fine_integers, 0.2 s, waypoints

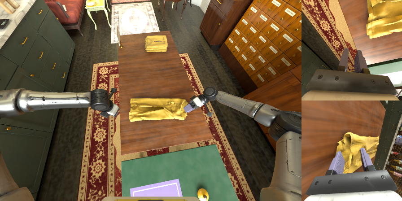R 468 -250 52, -34 69 -64, -29 57 77, 45. L 415 218 134, 0 0 -100, -36 -93 0, 20. Base. Head 0 64. Camera 222 0 696, 44 0 -90, 0 -100 0
46785,-25049,5179,6154,-26068,-12250,4506,41453,21850,13351,30866,-5772,31,1975,0,0,0,1,11182

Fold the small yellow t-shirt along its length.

46285,-24342,4486,6138,-26108,-12130,4506,41481,21832,13357,30866,-5773,32,1975,-2,3,-2,-7,11180
